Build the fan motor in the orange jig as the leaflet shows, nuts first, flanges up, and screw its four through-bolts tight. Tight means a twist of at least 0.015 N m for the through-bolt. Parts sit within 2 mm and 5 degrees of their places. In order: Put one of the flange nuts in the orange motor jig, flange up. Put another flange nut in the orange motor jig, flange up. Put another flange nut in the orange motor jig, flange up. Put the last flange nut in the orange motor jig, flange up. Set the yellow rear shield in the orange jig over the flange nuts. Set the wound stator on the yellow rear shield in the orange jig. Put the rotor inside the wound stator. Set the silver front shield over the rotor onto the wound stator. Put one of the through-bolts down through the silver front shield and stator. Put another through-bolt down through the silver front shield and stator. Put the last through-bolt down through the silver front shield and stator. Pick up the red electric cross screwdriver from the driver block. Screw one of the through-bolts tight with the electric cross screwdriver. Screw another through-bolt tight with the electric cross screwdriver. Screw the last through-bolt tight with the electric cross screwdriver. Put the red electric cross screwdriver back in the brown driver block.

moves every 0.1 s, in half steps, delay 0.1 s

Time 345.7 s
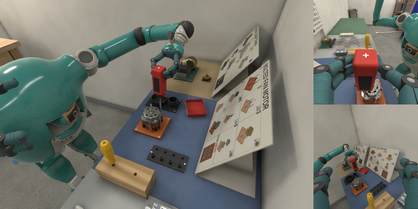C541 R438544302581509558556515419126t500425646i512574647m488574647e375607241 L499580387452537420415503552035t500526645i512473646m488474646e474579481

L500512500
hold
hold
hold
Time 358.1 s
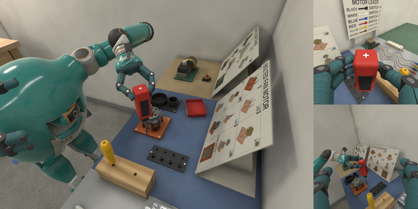C541 R438544302581509558556515419126t500425646i512574647m488574647e375607241 L484575346542538418411502455036t500526645i512473646m488474646e487570458

L478498437498460499500
L478500437500460500500e515460340
L481502436500460500500e494458343
L479500435500460500500e475452350
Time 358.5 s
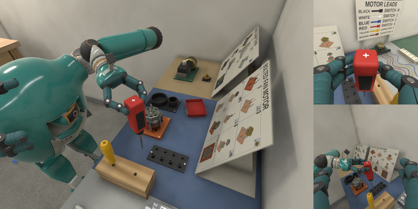C541 R438544302581509558556515419126t500425646i512574647m488574647e375607241 L480575332564538433427501432036t500526645i512473646m488474646e491563423

L479500435500462500500e458440368
L478502437501462498500e442432381
L482504446501466498500e437442400
L485506456500474500500e444460423
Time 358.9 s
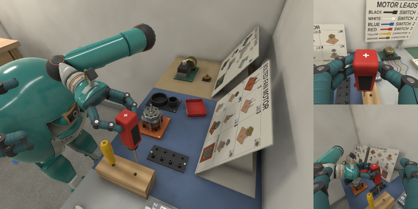C541 R438544302581509558556515419126t500425646i512574647m488574647e375607241 L476575321579537451447502416036t500526645i512473646m488474646e483553402

L493504474500484500500e467478458
Le486492484
L500500500
hold
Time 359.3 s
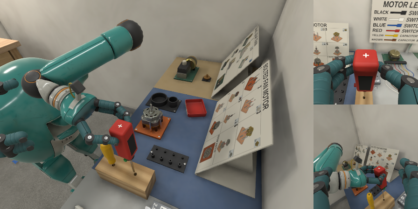C541 R438544302581509558556515419126t500425646i512574647m488574647e375607241 L474576315585537462458502409036t500526645i512473646m488474646e475547391

hold
L497506501498500499500
L496518502e495496497
L499524502e492490497
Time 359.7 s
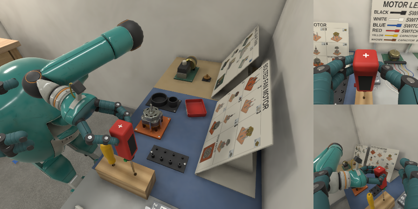C541 R438544302581509558556515419126t500425646i512574647m488574647e375607241 L474577315585537462458501409036t500526645i512473646m488474646e475547391

L499524502e493494496
L499532502i500526491m500525492e493496493
L500544500e489494491
L500548500e491504485
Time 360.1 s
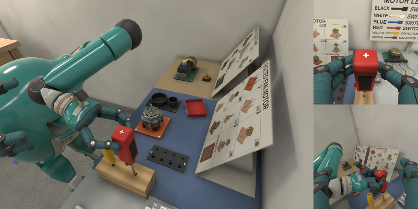C541 R438544302581509558556515419126t500425646i512574647m488574647e375607241 L474584315585536462458502409036t500526645i512473646m488474646e474546390

L497552501e493506484
L499544502e492504486
L500532500e490498489
L500516500e493498493
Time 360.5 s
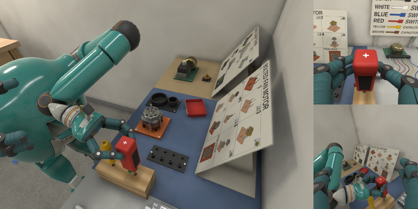C541 R438544302581509558556515419126t500425646i512574647m488574647e375607241 L474595315585536462458502409036t500526645i512473646m488474646e472547387

hold
hold
L500500500t500472488i500522493m500522493
Lt500488496i500510498m500509498
Lt500501500i500499500m500499500
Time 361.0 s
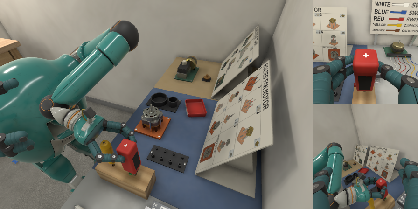C541 R438544302581509558556515419126t500425646i512574647m488574647e375607241 L474596315585536462458502409036t500526645i512473646m488474646e472546387

Lt500502500i500498500m500498500
Lt500503500i500497500m500497500
Lt500503500i500497500m500497500
Lt500509500i500492500m500492500
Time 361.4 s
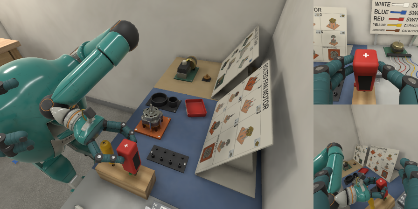C541 R438544302581509558556515419126t500425646i512574647m488574647e375607241 L474596315585537462458501409043t500530645i512470646m488470647e472546387

Li500493500
hold
hold
L499500502
L487494506
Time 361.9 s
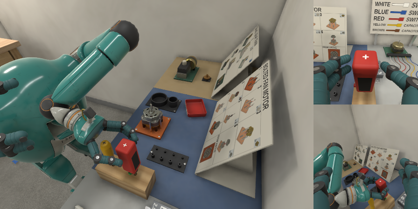C541 R438544302581509558556515419126t500425646i512574647m488574647e375607241 L474596315585537462458501409057t500538645i512463646m488464647e472546387

L470488514
L458482519
L455480519
L455476519e466462493
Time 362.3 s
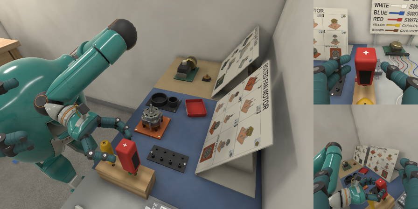C541 R438544302581509558556515419126t500425646i512574647m488574647e375607241 L467593318585537461458501409057t500538645i512463646m488463647e470544386

L455468519501498498500e457446497
L454460521e462454500
L454454521
L462458516
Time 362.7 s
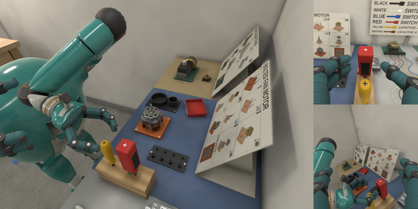C541 R438544302581509558556515419126t500425646i512574647m488574647e375607241 L457586322585536462458502409057t500538645i512463646m488463647e462534386

L471468513
L483480508
hold
hold
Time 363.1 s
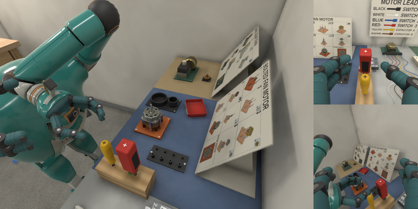C541 R438544302581509558556515419126t500425646i512574647m488574647e375607241 L452580325585536462459502409057t500538645i512463646m488463647e459531386

hold
hold
hold
hold
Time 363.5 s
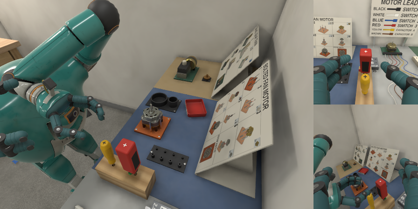C541 R438544302581509558556515419126t500425646i512574647m488574647e375607241 L452580325585536462459502409057t500538645i512463646m488463647e459531386

hold
hold
hold
hold
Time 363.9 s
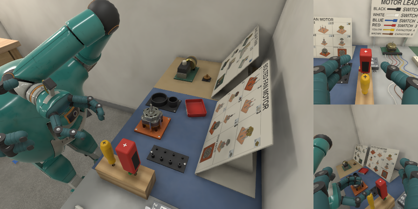C541 R438544302581509558556515419126t500425646i512574647m488574647e375607241 L452580325585536462459502409057t500538645i512463646m488463647e459531386

done
